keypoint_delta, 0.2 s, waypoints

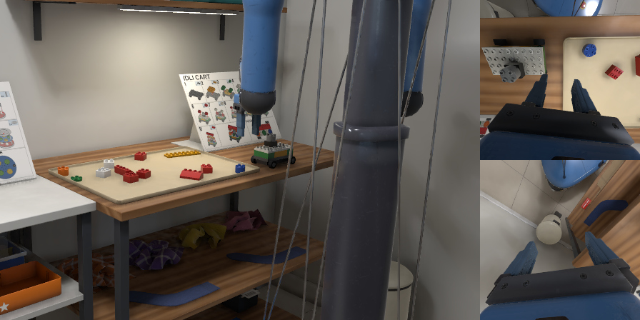R 457 372 1887, 0 100 0, -100 0 -1, 94. L 42 370 1832, 0 100 0, -83 0 -56, 48. Base. Camera 487, 1 25 97, 100 -4 0

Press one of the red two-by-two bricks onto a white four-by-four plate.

R500500500 L453525462494500505503501491 B500500500
